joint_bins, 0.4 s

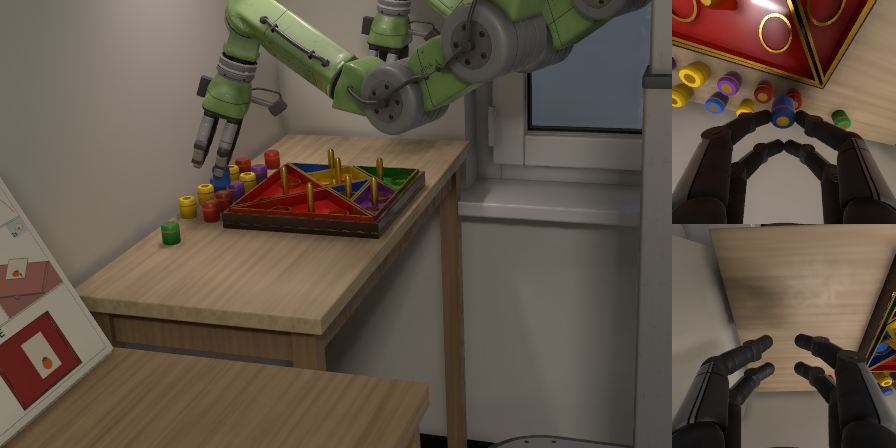R joints 24 -26 70 77 127 145 11, 444 -336 854, 17 0 -98, 0 100 0, 24, tips 18 -20 146, 18 20 146, -18 20 146, -18 -20 146. L joints -21 13 34 68 126 121 83, 609 47 830, 34 10 -94, -28 96 0, 22, tips 19 18 147, 18 -21 146, -18 -7 143, -18 8 143. Torso joints 641. Base. Camera -202 1566 1340, 35 -87 -34, -94 -35 -6

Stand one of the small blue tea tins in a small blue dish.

128 128 128 128 128 128 128 49 128 128 128 128 128 128 128 128 128 128 128 128 89 123 131 133 121 136 131 15 128 128 128 128 127 128 128 126 128 128 129 129 128 128 128 128
